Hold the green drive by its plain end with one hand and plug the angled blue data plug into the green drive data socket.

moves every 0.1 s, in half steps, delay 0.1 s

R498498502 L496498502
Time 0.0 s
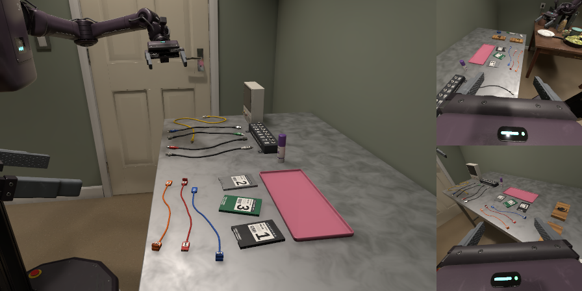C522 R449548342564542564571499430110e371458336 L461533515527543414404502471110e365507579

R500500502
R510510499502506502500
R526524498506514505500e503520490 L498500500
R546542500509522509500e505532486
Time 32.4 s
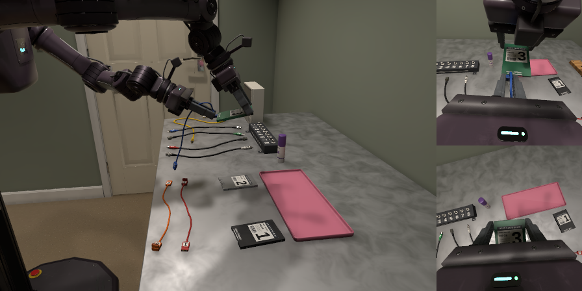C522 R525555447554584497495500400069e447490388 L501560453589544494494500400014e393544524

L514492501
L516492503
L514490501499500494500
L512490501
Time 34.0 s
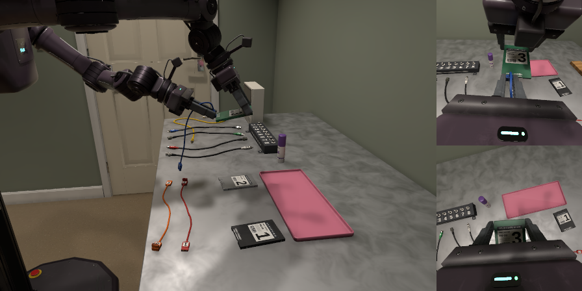C522 R524555448552585498496500400069e447490388 L501560453589544495495500400014e394543524

L492500501
hold
hold
hold
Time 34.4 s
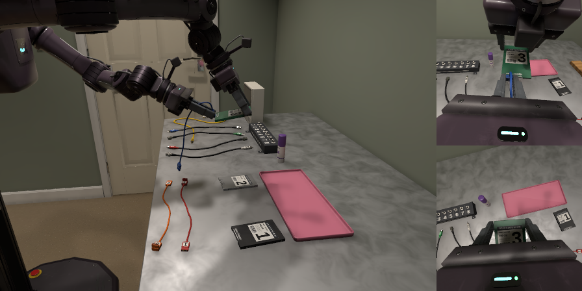C522 R524555448552586498496500400069e447490388 L501560453590544495495500400014e393543525

L492498501500500500531
hold
L494498501
hold
hold
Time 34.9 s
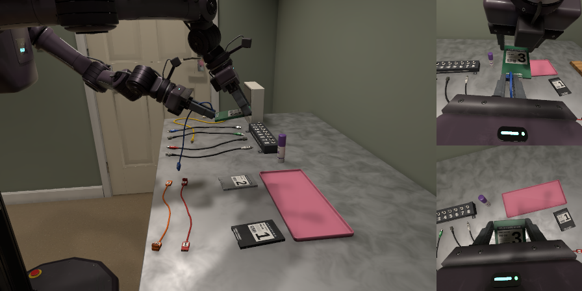C522 R524555448552586498496500400069e447490388 L501560453590544495495500400014e393543525

hold
hold
hold
hold
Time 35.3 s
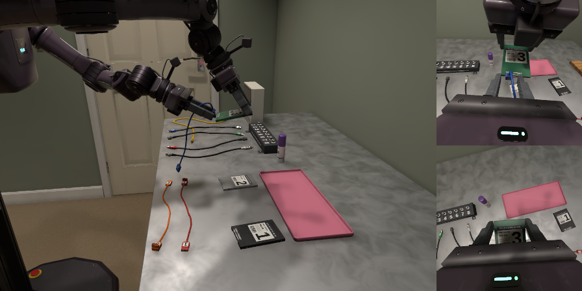C522 R525555448552585498496500400069e447490388 L500560453590544495495500400043e393543525

hold
L490496503
L480492504
R496498500 L464486505
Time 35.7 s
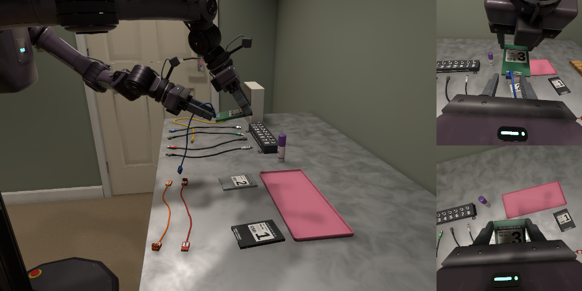C522 R525555448552585498496500400069e447490388 L499559453589544495495500400045e393543525

R498500498 L445476509
R499508490 L427470512
R504518480500502502500 L413468517e484494544
R507532467501504506500 L405468518
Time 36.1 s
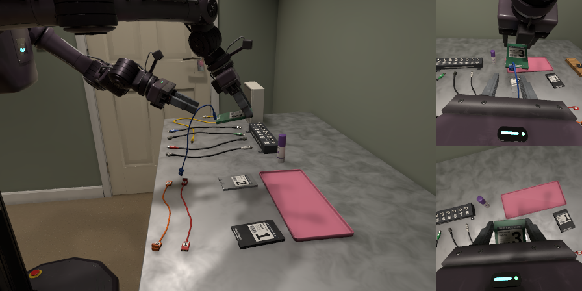C522 R525557446552585498496500400069e447491387 L486554455589544495494500400045e391543532

R508544455501504508500 L401470518
R507552445501506508500 L409474520
R507554439501508508500 L419478519
R503554438501508508500 L435484515
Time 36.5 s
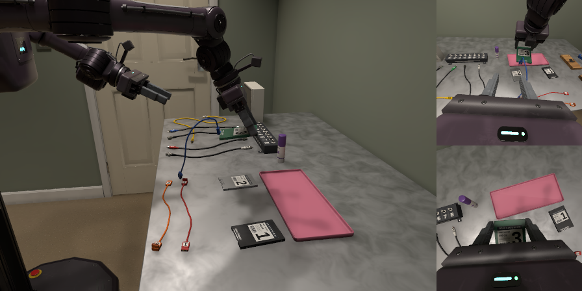C522 R528567435547588496491500400069e446494384 L466548459589544495494500400045e392535544

R501556438503508510500 L455490512
R499558442503506510500 L474494506
R497560444501508510500 L488496503
R496562450501508508500
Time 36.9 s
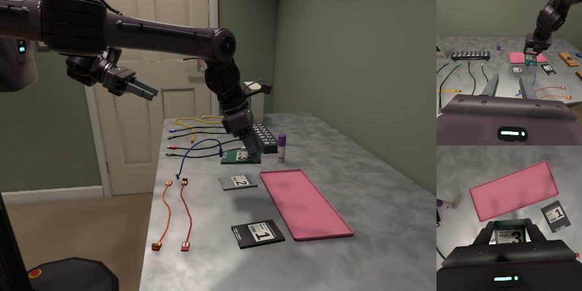C522 R529581422540592494486500401069e445499380 L458547460589544495494500400045e395524549

R496566456501506508500
R497566460501506506500
R495562468500504504500
R494556476
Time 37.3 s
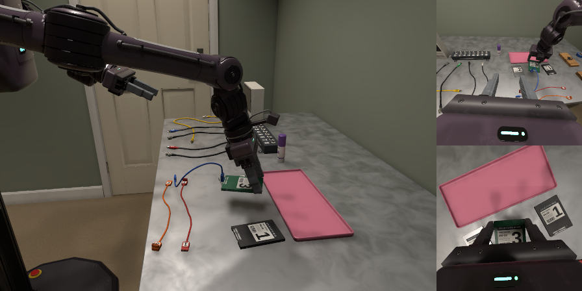C522 R529596412534594493481500402069e444505380 L458547461589545495495500400045e395524549

R497544484
R497528492500500500500
R496516498
R496506500
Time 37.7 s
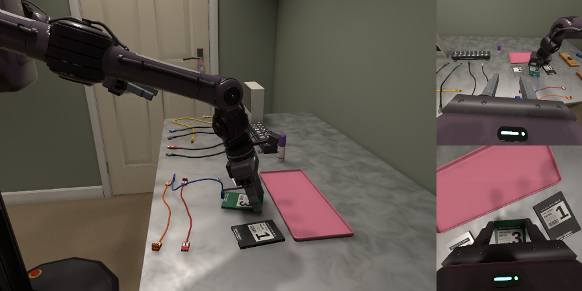C522 R529605409533594493481500402069e444510382 L458547460589545495495500400045e395524549

R496502498
R496500498
hold
hold
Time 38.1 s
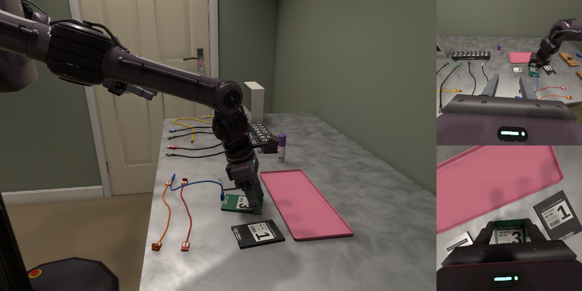C522 R529606409533594493481500402069e444511382 L458547460589544495495500400045e395524549

hold
hold
hold
R498496502
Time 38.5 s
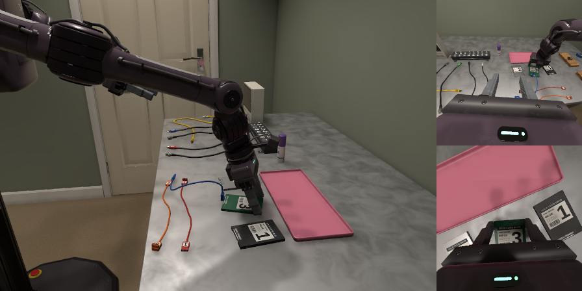C522 R529606409533594493481500402069e444511382 L458547460589544495495500400045e395524549

hold
R496496502
hold
hold
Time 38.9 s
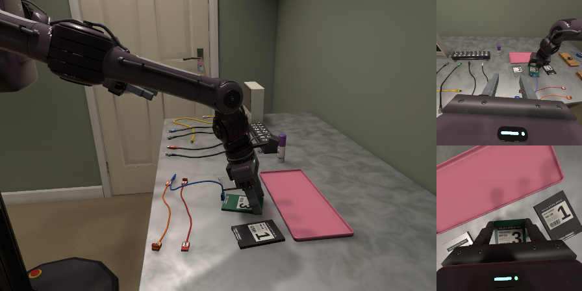C522 R529606409533594493481500402069e444511383 L458547461589544495495500400045e395524549

R496496500500500500515
hold
hold
hold
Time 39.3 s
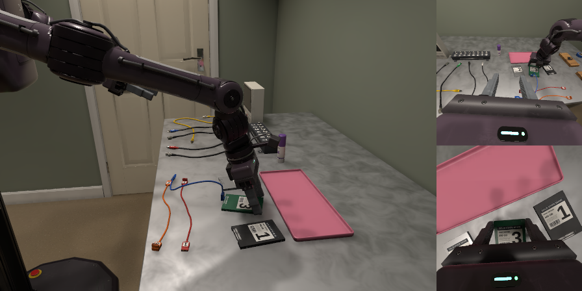C522 R529606409533594493481500402077e444511382 L458547460589544495495500400045e395524549

hold
hold
R496496502
R496486502
R494474501
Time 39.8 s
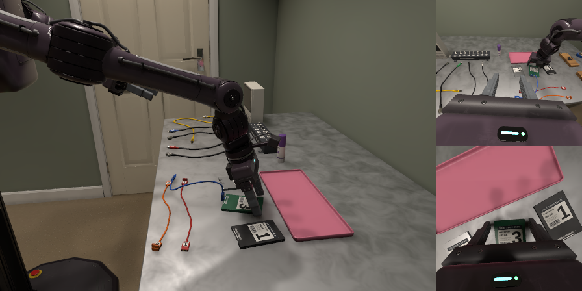C522 R529605409533594493481500402084e444511382 L458547460589544495495500400045e395524549

R490454501
R486434503
R480416504
R476408506
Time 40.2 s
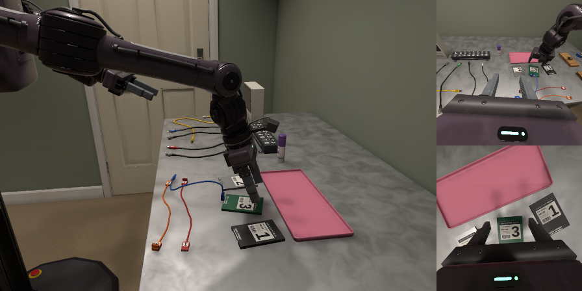C522 R527594409534594493480500402084e443506378 L458547460589544495495500400045e395524549

R476414506
R478426506
R484448505
R490468503
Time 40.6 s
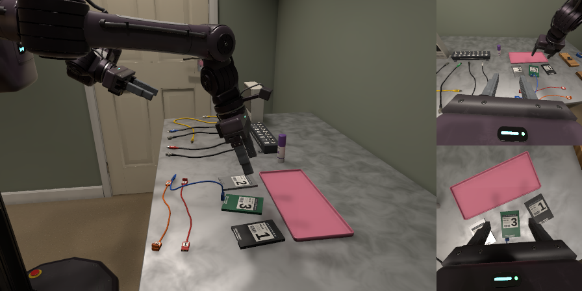C522 R523577410534594493481500402084e441499371 L458546460589544495495500400045e395524549

R494484502
hold
hold
hold
